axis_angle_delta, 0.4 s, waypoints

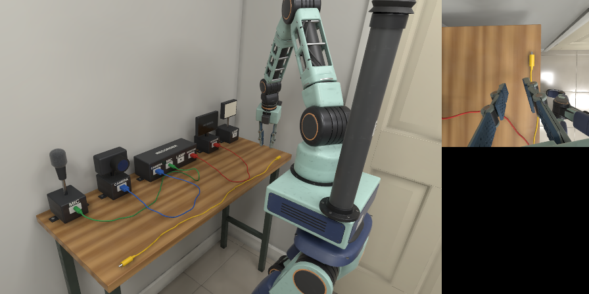R 384 -339 99, 7 -22 -97, -96 -27 -1, 34. Base. Camera -203 752 622, 56 -72 -42, -77 -63 4

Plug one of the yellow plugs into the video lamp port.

position: -3.9 -5.2 -2.1; rotation: -0.01 0.02 -1.00 15.3; gripper: 3.7
base: 0.0 0.0 0.0
